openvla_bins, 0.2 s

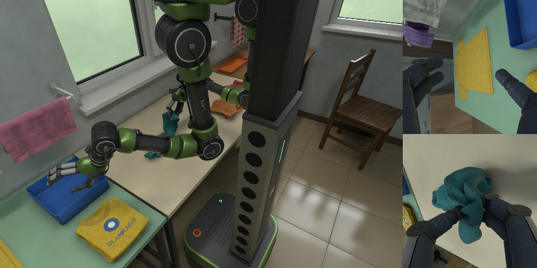R -159 -98 1289, -39 89 23, 54 2 84, 0, tips 0 -8 141, 12 8 144, -12 9 144. L -438 162 768, -85 51 10, 39 50 77, 70, tips 0 44 146, 12 -44 147, -12 -43 147. Base. Camera 979, -3 -78 -62

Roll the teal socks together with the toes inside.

138 133 144 129 133 126 0 128 128 128 128 128 128 128 128 128 128 128 128 128 128 128 142 128 128 128 128 128 128 128 128 128 128 128 128
